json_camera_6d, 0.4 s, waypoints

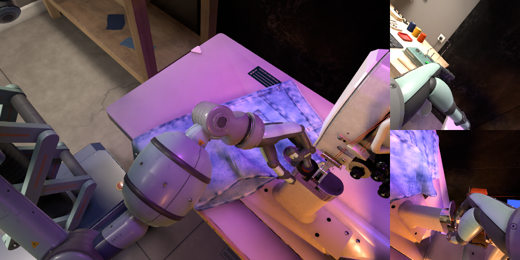R 205 79 541, 54 81 21, 73 -58 35, 21, tips 15 22 124, 14 72 125, 7 44 74, -10 41 66. L -281 -508 680, 96 25 12, -14 80 -58, 96, tips 15 12 123, 21 -106 124, 4 -106 125, -13 -107 122. Camera 685, -1 -54 -84
{"right": {"position": [0.205, 0.079, 0.541], "rotation": [-0.407, 0.032, 0.913, 0.734, -0.583, 0.348], "gripper": 0.021, "thumb": [0.015, 0.022, 0.124], "index": [0.014, 0.072, 0.125], "middle": [0.007, 0.044, 0.074], "ring": [-0.010, 0.041, 0.066]}, "left": {"position": [-0.281, -0.508, 0.680], "rotation": [0.245, -0.543, -0.803, -0.137, 0.801, -0.583], "gripper": 0.096, "thumb": [0.015, 0.012, 0.123], "index": [0.021, -0.106, 0.124], "middle": [0.004, -0.106, 0.125], "ring": [-0.013, -0.107, 0.122]}}

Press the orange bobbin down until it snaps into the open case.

{"right": {"position": [0.205, 0.089, 0.554], "rotation": [-0.408, 0.045, 0.912, 0.731, -0.583, 0.356], "gripper": 0.022, "thumb": [0.015, 0.022, 0.124], "index": [0.015, 0.072, 0.125], "middle": [0.006, 0.044, 0.075], "ring": [-0.010, 0.041, 0.066]}, "left": {"position": [-0.280, -0.508, 0.680], "rotation": [0.246, -0.542, -0.803, -0.137, 0.801, -0.583], "gripper": 0.096, "thumb": [0.015, 0.012, 0.123], "index": [0.021, -0.106, 0.124], "middle": [0.004, -0.106, 0.125], "ring": [-0.013, -0.107, 0.122]}}
